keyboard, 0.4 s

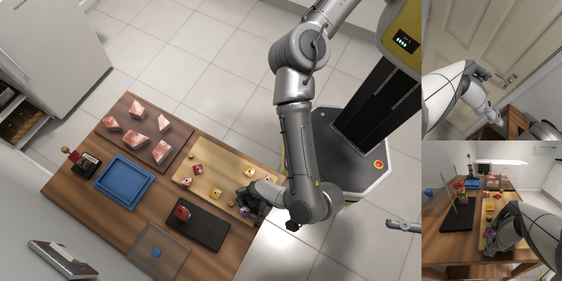R 61 818 147, -41 85 -33, -63 0 77, 14, tips 16 30 122, 18 73 123, 7 47 80, -11 44 71. L 338 594 20, -93 37 -7, -8 -2 100, 104, tips 9 10 133, 25 -112 135, 7 -113 135, -11 -113 131. Camera 834, -4 91 41, 100 5 0

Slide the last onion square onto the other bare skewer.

R> a1 r8 x14 middle 0 0 -4 ring 0 0 -3
